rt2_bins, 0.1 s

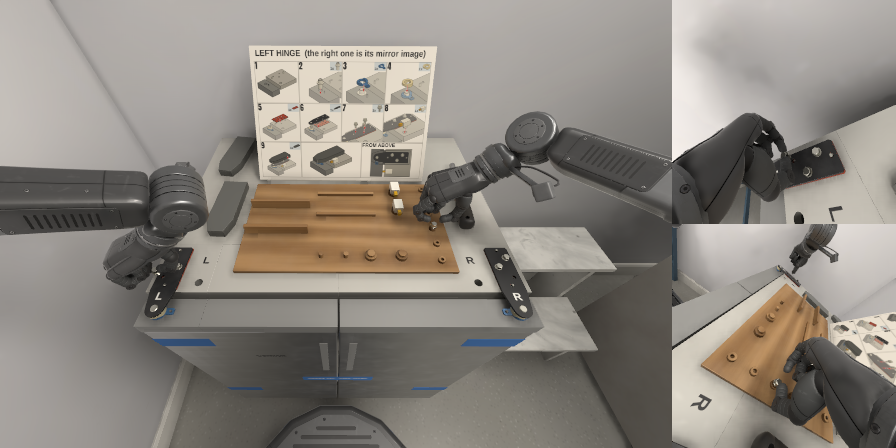R 510 -206 31, -1 8 -100, -2 100 8, 8, tips 17 30 106, 18 64 108, 6 43 74, -10 40 66, -22 39 60. L 387 337 22, -2 9 -100, 17 -98 -9, 2, tips 18 -34 107, 19 -56 108, 6 -45 64, -10 -43 57, -22 -42 51. Base. Head 0 43. Camera 130 0 466, 65 0 -76, 0 -100 0

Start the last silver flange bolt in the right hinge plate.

0 128 128 128 128 128 128 231 128 128 128 128 128 128 128 128 128 128 128 128 128 128 128 128 128 128 128 128 128 255 128 128 128 128 128 128 128 128 128 128 128 128 128 128 128 128 128 128 128 128
